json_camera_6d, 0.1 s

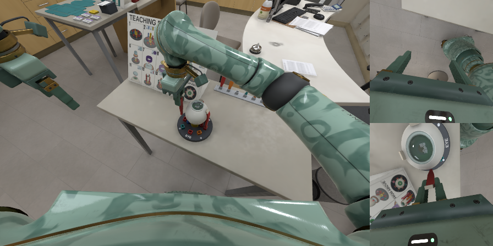R -20 -85 454, 2 52 85, -46 76 -46, 17. L -348 -70 344, 0 53 85, 89 38 -24, 96. Base. Camera 478, 0 -52 -86
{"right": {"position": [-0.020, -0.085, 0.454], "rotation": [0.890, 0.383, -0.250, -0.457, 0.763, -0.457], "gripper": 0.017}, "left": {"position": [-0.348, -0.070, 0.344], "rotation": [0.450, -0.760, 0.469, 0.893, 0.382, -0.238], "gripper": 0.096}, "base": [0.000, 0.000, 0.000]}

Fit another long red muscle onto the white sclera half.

{"right": {"position": [-0.014, -0.078, 0.458], "rotation": [0.891, 0.379, -0.249, -0.453, 0.764, -0.460], "gripper": 0.000}, "left": {"position": [-0.348, -0.070, 0.344], "rotation": [0.450, -0.760, 0.469, 0.893, 0.382, -0.238], "gripper": 0.096}, "base": [0.000, 0.000, 0.000]}
